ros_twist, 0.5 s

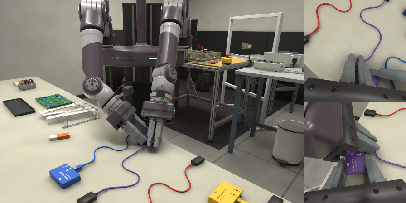R 543 53 24, 16 74 -66, 97 -23 -2, 44. L 592 83 24, 59 -14 -80, -23 -97 0, 9. Camera 1164 95 344, -95 -3 -31, -3 100 1

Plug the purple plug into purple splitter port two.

right_twist: {linear: {x: 0.006, y: 0.000, z: 0.000}, angular: {x: 0.00, y: 0.00, z: -0.02}}
right_gripper: {position: 0.034}
left_twist: {linear: {x: -0.007, y: 0.002, z: 0.000}, angular: {x: 0.00, y: 0.00, z: 0.00}}
left_gripper: {position: 0.000}
